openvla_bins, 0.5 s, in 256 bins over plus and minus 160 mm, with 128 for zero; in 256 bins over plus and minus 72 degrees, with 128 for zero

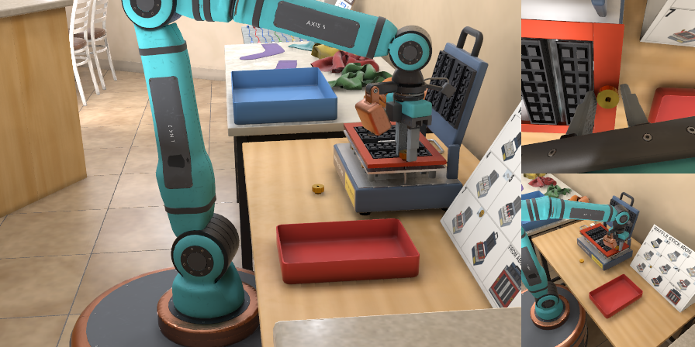R 312 -45 1509, 3 93 35, 33 32 -89, 34. Camera 639, -3 -94 -35

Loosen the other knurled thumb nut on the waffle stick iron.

128 128 128 128 117 124 1
